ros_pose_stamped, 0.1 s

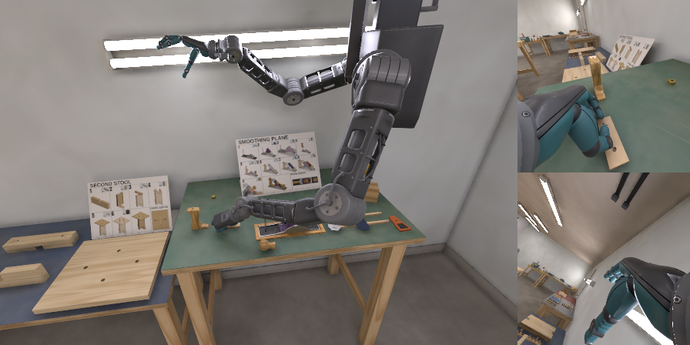R 720 127 648, 75 34 -57, 52 24 82, 96, tips 15 -12 123, 21 106 124, 4 106 125, -13 107 122. L 544 239 10, 18 -43 -89, -92 -39 0, 7, tips 18 -31 106, 18 -63 108, 7 -43 74, -10 -41 66. Base. Camera 138 926 680, 29 -83 -47, -95 -30 -5
right_pose: {position: {x: 0.7203, y: 0.1266, z: 0.6483}, orientation: {x: 0.477, y: 0.747, z: 0.391, w: 0.250}}
right_gripper: {position: 0.0960}
right_thumb: {thumb_x: 0.0150, thumb_y: -0.0121, thumb_z: 0.1231}
right_index: {index_x: 0.0211, index_y: 0.1057, index_z: 0.1242}
right_middle: {middle_x: 0.0040, middle_y: 0.1064, middle_z: 0.1253}
right_ring: {ring_x: -0.0125, ring_y: 0.1067, ring_z: 0.1216}
left_pose: {position: {x: 0.5443, y: 0.2385, z: 0.0105}, orientation: {x: 0.810, y: -0.536, z: 0.200, w: 0.132}}
left_gripper: {position: 0.0066}
left_thumb: {thumb_x: 0.0178, thumb_y: -0.0314, thumb_z: 0.1062}
left_index: {index_x: 0.0179, index_y: -0.0628, index_z: 0.1078}
left_middle: {middle_x: 0.0066, middle_y: -0.0432, middle_z: 0.0740}
left_ring: {ring_x: -0.0101, ring_y: -0.0406, ring_z: 0.0662}
base: {forward: 0.0000, left: 0.0000, turn_left: 0.000}

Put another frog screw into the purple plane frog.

right_pose: {position: {x: 0.7202, y: 0.1266, z: 0.6482}, orientation: {x: 0.477, y: 0.747, z: 0.391, w: 0.250}}
right_thumb: {thumb_x: 0.0149, thumb_y: -0.0120, thumb_z: 0.1231}
right_index: {index_x: 0.0211, index_y: 0.1056, index_z: 0.1242}
right_middle: {middle_x: 0.0039, middle_y: 0.1063, middle_z: 0.1253}
right_ring: {ring_x: -0.0126, ring_y: 0.1067, ring_z: 0.1216}
left_pose: {position: {x: 0.5440, y: 0.2392, z: 0.0092}, orientation: {x: 0.812, y: -0.532, z: 0.200, w: 0.131}}
left_gripper: {position: 0.0047}
left_thumb: {thumb_x: 0.0179, thumb_y: -0.0339, thumb_z: 0.1062}
left_index: {index_x: 0.0184, index_y: -0.0602, index_z: 0.1078}
left_middle: {middle_x: 0.0066, middle_y: -0.0433, middle_z: 0.0741}
left_ring: {ring_x: -0.0101, ring_y: -0.0406, ring_z: 0.0663}
base: {forward: 0.0002, left: -0.0001, turn_left: 0.000}
